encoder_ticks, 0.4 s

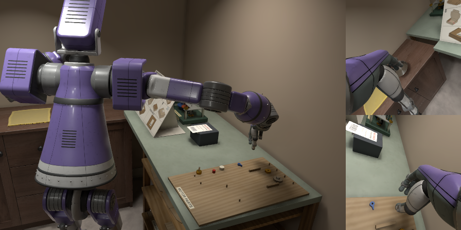R joints 97 118 -110 69 139 -45 -66, 154 -708 119, 0 0 -100, 99 -13 0, 30, tips 15 24 124, 24 69 126, 6 69 125, -10 40 66. L joints 68 42 -40 117 44 -99 48, 496 175 245, 0 0 -100, -100 0 0, 96, tips 15 12 123, 21 -106 124, 4 -106 125, -13 -107 122. Torso joints 514. Base. Camera -971 -353 725, 92 1 -39, 3 -100 4
3151,3389,794,2837,3634,1541,1302,30,15,24,124,24,69,126,6,69,125,-10,40,66,2826,2530,1589,3375,2550,923,2589,96,15,12,123,21,-106,124,4,-106,125,-13,-107,122,514,0,0,2048

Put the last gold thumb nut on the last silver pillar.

3157,3390,781,2829,3638,1553,1309,30,15,24,124,24,69,126,5,69,125,-10,41,65,2827,2530,1589,3375,2550,923,2589,96,15,12,123,21,-106,124,4,-106,125,-13,-107,122,514,0,0,2048
